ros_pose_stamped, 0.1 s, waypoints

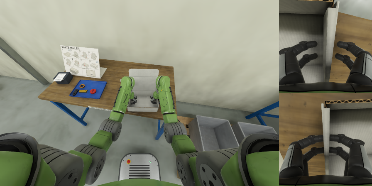R 544 -152 33, 1 1 -100, 2 100 1, 5, tips 18 -8 129, 18 13 129, -18 13 130, -18 -8 129. L 552 95 20, 1 6 -100, 2 100 6, 46, tips 18 34 134, 18 -27 133, -18 -28 133, -18 34 134. Base. Head 0 52. Camera 107 2 722, 62 0 -79, 0 -100 0
right_pose: {position: {x: 0.5439, y: -0.1520, z: 0.0335}, orientation: {x: 0.012, y: 1.000, z: 0.003, w: 0.005}}
right_gripper: {position: 0.0046}
right_thumb: {thumb_x: 0.0179, thumb_y: -0.0078, thumb_z: 0.1285}
right_index: {index_x: 0.0184, index_y: 0.0128, index_z: 0.1292}
right_middle: {middle_x: -0.0184, middle_y: 0.0130, middle_z: 0.1296}
right_ring: {ring_x: -0.0184, ring_y: -0.0080, ring_z: 0.1290}
left_pose: {position: {x: 0.5520, y: 0.0954, z: 0.0199}, orientation: {x: 0.009, y: 0.999, z: 0.031, w: 0.003}}
left_gripper: {position: 0.0455}
left_thumb: {thumb_x: 0.0183, thumb_y: 0.0343, thumb_z: 0.1339}
left_index: {index_x: 0.0184, index_y: -0.0272, index_z: 0.1326}
left_middle: {middle_x: -0.0184, middle_y: -0.0282, middle_z: 0.1326}
left_ring: {ring_x: -0.0184, ring_y: 0.0343, ring_z: 0.1337}
base: {forward: 0.0000, left: 0.0000, turn_left: 0.000}
head: {pan: 0.000, tilt: 0.907}

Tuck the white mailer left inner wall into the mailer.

right_pose: {position: {x: 0.5435, y: -0.1553, z: 0.0275}, orientation: {x: 0.012, y: 1.000, z: 0.002, w: 0.001}}
right_gripper: {position: 0.0000}
right_thumb: {thumb_x: 0.0181, thumb_y: 0.0042, thumb_z: 0.1203}
right_index: {index_x: 0.0184, index_y: -0.0105, index_z: 0.1132}
right_middle: {middle_x: -0.0184, middle_y: -0.0114, middle_z: 0.1134}
right_ring: {ring_x: -0.0184, ring_y: 0.0137, ring_z: 0.1125}
left_pose: {position: {x: 0.5519, y: 0.0914, z: 0.0205}, orientation: {x: 0.007, y: 1.000, z: 0.028, w: 0.002}}
left_gripper: {position: 0.0503}
left_thumb: {thumb_x: 0.0183, thumb_y: 0.0342, thumb_z: 0.1337}
left_index: {index_x: 0.0184, index_y: -0.0330, index_z: 0.1337}
left_middle: {middle_x: -0.0184, middle_y: -0.0333, middle_z: 0.1337}
left_ring: {ring_x: -0.0184, ring_y: 0.0344, ring_z: 0.1336}
base: {forward: -0.0005, left: -0.0004, turn_left: 0.000}
